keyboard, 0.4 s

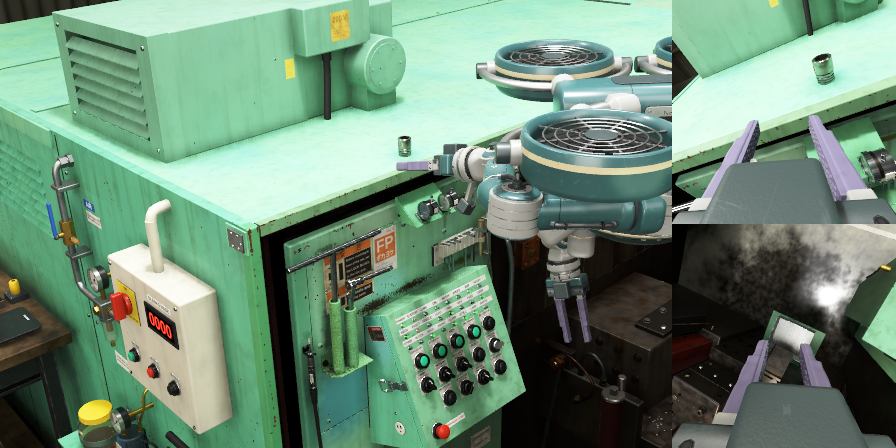R 467 1021 1585, 16 95 -28, -80 29 52, 34. L 122 613 1614, -63 26 74, 78 27 57, 54. Camera 2190, -3 41 91, 100 6 0

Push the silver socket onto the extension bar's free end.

L> d10 r13 w73 i7 e1 l10
